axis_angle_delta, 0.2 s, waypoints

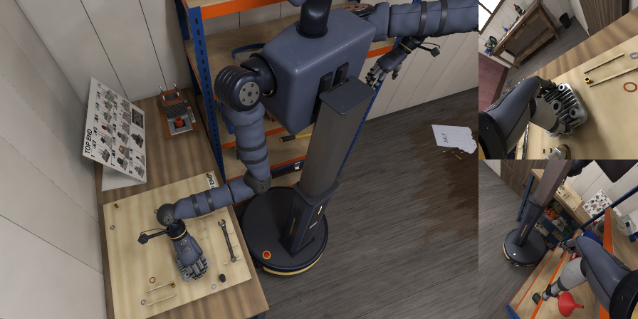R 17 -465 242, 0 0 -100, 13 99 0, 96, tips 15 -12 123, 21 106 124, 4 106 125, -13 107 122, -28 104 102. L -67 566 48, 0 0 -100, 100 -8 0, 92, tips 17 5 125, 20 -103 125, 3 -101 125, -13 -101 122, -28 -95 107. Base. Camera -428 561 1135, 46 -30 -83, -59 -81 -4

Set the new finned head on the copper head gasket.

right position: 0.0 -0.1 -0.1; rotation: 0.98 0.20 -0.05 0.1; thumb: 0.0 0.0 0.0; index: 0.0 0.0 0.0; middle: 0.0 0.0 0.0; ring: 0.0 0.0 0.0
left position: 0.1 0.0 4.1; rotation: 0.00 0.00 -1.00 1.0; gripper: 7.7; thumb: 0.1 -7.0 -1.2; index: 0.0 3.9 0.2; middle: 0.1 2.5 -0.2; ring: 0.1 1.2 0.1; little: 0.0 -0.2 -0.1
base: 0.0 0.0 0.0
